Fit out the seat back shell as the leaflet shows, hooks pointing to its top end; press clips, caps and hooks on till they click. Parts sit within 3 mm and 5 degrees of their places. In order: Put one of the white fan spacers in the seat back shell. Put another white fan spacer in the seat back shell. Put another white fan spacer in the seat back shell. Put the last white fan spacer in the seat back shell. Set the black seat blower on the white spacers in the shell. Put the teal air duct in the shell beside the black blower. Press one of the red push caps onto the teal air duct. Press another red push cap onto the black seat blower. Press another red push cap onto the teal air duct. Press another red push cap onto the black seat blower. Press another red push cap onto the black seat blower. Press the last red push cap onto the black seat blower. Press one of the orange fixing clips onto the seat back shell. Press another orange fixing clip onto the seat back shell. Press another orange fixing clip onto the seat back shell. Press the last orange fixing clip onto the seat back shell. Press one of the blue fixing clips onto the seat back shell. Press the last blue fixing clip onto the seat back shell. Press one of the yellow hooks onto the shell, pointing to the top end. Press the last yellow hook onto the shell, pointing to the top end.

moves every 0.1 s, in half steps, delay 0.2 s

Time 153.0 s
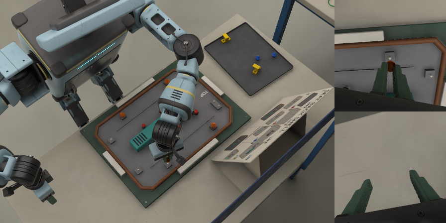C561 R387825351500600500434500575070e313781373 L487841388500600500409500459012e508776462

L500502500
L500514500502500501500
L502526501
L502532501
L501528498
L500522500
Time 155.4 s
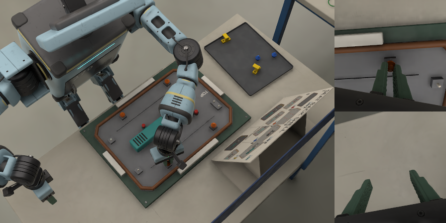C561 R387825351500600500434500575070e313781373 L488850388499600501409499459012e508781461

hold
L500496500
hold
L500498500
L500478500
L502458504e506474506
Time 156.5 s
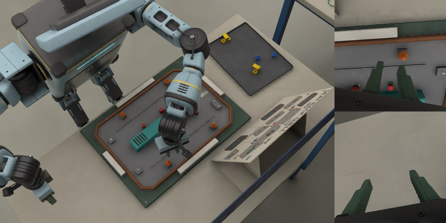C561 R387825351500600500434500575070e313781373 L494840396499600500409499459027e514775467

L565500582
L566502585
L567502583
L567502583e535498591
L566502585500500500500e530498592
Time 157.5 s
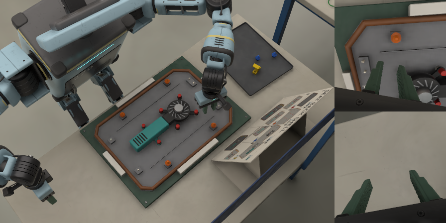C561 R387825351500600500434500575070e313781373 L528840438499600500409499459027e537773515

L567502583e497506580
L567502583
L567502583
L566502585
L566502585
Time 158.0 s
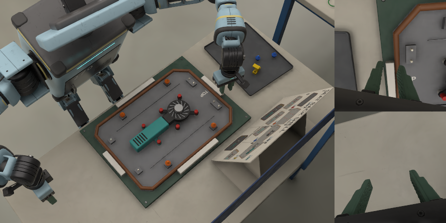C561 R387825351500600500434500575070e313781373 L548841463499600500409499459027e538775537

L566502585
L567502583
L565502582
L565502582e485502540
L565502582e485500533
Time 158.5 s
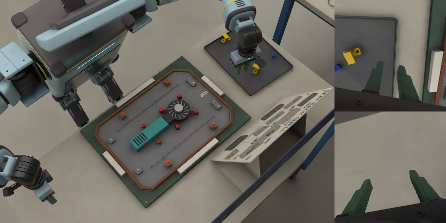C561 R387825351500600500434500575070e313781373 L566841486499600500409499459027e533779555

L564504581
L558514575
L550522565
L536524543
L520524523
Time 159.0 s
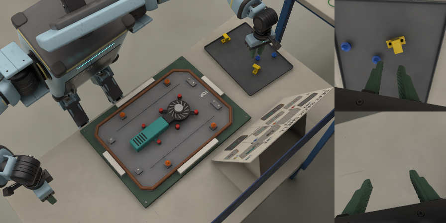C561 R387825351500600500434500575070e313781373 L583843508499600500409499459027e530780563

L509516508
L502506501
hold
hold
L500516500
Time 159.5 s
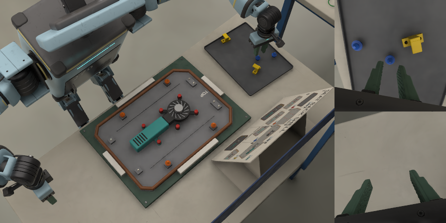C561 R387825351500600500434500575070e313781373 L587847512499600500409499459027e530782563

L500534500
L500540500
L500534500500500500474
L500520500
L500510500
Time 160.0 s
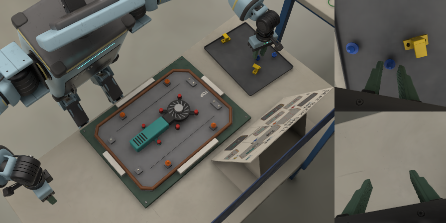C561 R387825351500600500434500575070e313781373 L586853512499600500409499459027e530783563

hold
hold
L500482500
L498456499
L488430492
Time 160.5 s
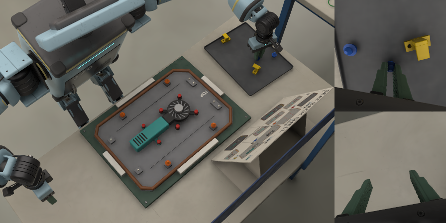C561 R387825351500600500434500575070e313781373 L586855512499600500409499459012e530783562

L471420483500504500500
L447432467501508498500
L427454454500510500500
L414476445500512500500e497492508
L409490442502514501500e502492501
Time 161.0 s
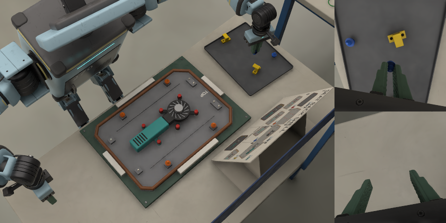C561 R387825351500600500434500575070e313781373 L578838507500600500407500462012e529781566

L407498441501514503500e506492492
L406502439499512502500
L407500438499512502500
L406502439500512500500
L406500439500512500500
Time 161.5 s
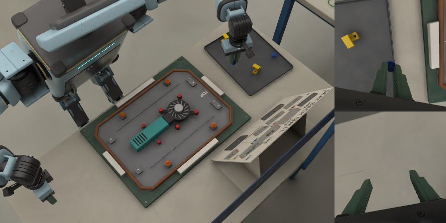C561 R387825351500600500434500575070e313781373 L556836493500600500404500473012e529779565

L406500439499514502500e521484451
L407500438499514502500e522478442
L407500441499512502500
L407500441499512502500
L406500439499512502500
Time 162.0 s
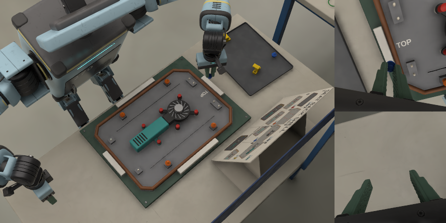C561 R387825351500600500434500575070e313781373 L528836475500600500401500485012e534776554

L406502439500514500500e515480406
L407500438500514500500e509478400
L406500439500512500500e502484393
L406500439499512502500e492484389
L406500439499512502500
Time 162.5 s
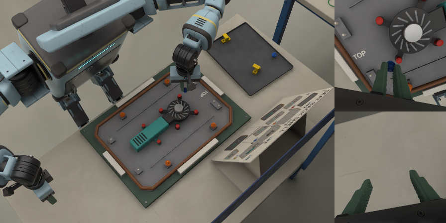C561 R387825351500600500434500575070e313781373 L505836461500600501400500496012e538771530

L407500438499512502500
L406502439499512502500
L406500439499514502500e458488390
L407498441500514500500
L407498441500512500500
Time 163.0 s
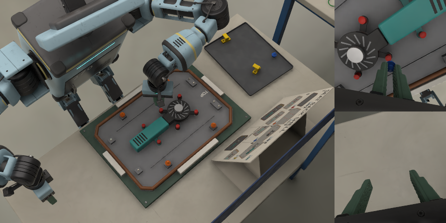C561 R387825351500600500434500575070e313781373 L477836443499600500400499509012e533769499

L406498439499512502500
L406502442499512502500
L408502443500512500500e427504418
L409502442500512500500e423504424
L414508445499510502500e424506434
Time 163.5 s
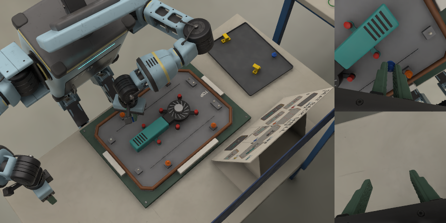C561 R387825351500600500434500575070e313781373 L452836427499600501402499520012e517768472

L424516452499506502500
L448520466
L470522480
L488516492
hold
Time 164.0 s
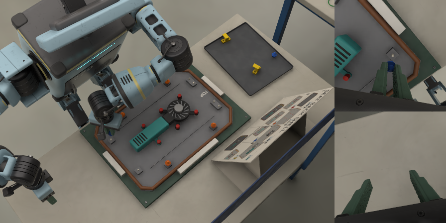C561 R387825351500600500434500575070e313781373 L433840414499600501404499526012e498771455

hold
hold
L500512500
L500524500
L500528500
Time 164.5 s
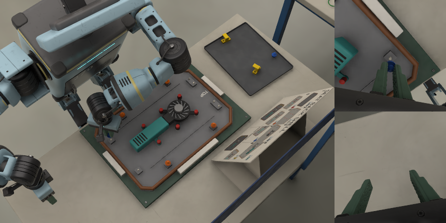C561 R387825351500600500434500575070e313781373 L432841414499600501404499526012e497772454

L500526500
L500522500
L500516500
L500518500
L500522500
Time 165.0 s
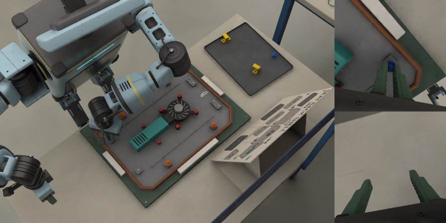C561 R387825351500600500434500575070e313781373 L432847414499600501404499526012e496776453

L500524500
L502530501
L502532501
hold
hold
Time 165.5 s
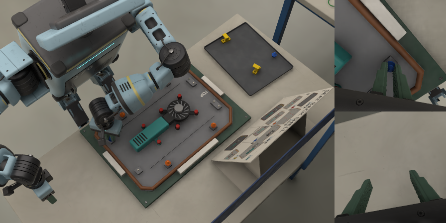C561 R387825352500600500434500575070e313781373 L432850414499600500403499526012e496777453

hold
L500518500e497504498
L500510500e498500499
L500502500e500498500
L500496500e500496500
L500494500
